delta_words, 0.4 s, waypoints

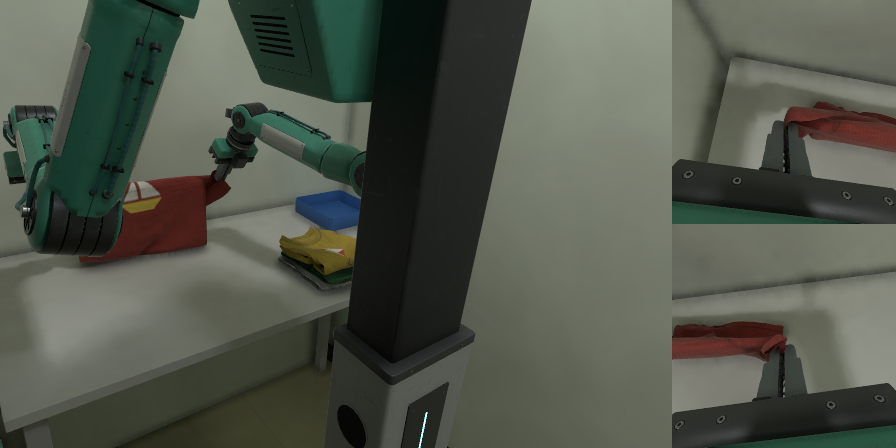R -277 393 1215, -43 84 33, 71 8 70, 3. L -606 388 961, -33 84 43, 79 0 62, 3. Base. Camera 603, 3 38 92, 100 -9 0

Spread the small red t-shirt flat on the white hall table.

R right 29 down 37 near 37 tipnear 4 tipright 3 close 3 L right 29 down 37 near 37 tipnear 4 tipright 3 close 3 B500500500
